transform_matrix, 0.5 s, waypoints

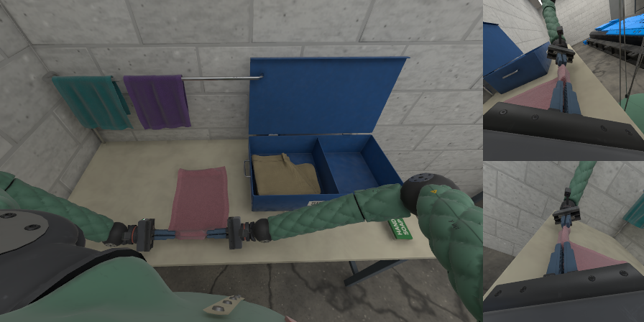R 377 250 79, -37 92 -9, 71 35 61, 4. L 323 387 79, 37 -92 -10, -76 -24 -61, 5. Base. Head 20 49. Camera 134 35 860, 61 22 -76, 34 -94 0
right matrix: -0.594 0.714 -0.370 0.377 -0.159 0.347 0.924 0.250 0.788 0.608 -0.093 0.079; gripper: 0.004
left matrix: -0.538 -0.757 0.371 0.323 -0.298 -0.241 -0.924 0.387 0.789 -0.607 -0.096 0.079; gripper: 0.005
base: 0.000 0.000 0.000
head: 0.351 0.851

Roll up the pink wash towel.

right matrix: -0.805 0.459 -0.374 0.390 -0.311 0.210 0.927 0.256 0.505 0.863 -0.026 0.092; gripper: 0.005
left matrix: -0.797 -0.473 0.377 0.336 -0.339 -0.166 -0.926 0.393 0.501 -0.865 -0.028 0.091; gripper: 0.006
